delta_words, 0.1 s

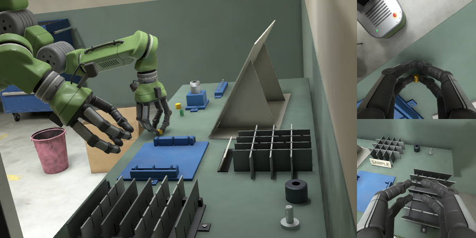R -152 298 808, 71 71 -2, -2 0 -100, 17, tips 18 -16 146, 18 17 146, -18 17 146, -18 -17 146. L -127 450 1268, 0 100 0, 76 0 65, 0, tips 18 7 146, 18 -5 146, -18 -13 146, -18 12 146. Base. Camera 469, -4 32 95, 99 12 0

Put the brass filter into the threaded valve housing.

R right 0 open 1t500500500i500500500m500500500r500500500 L up 9 tipaway 0t500498499i500503499m500503499r500496499 B500500500
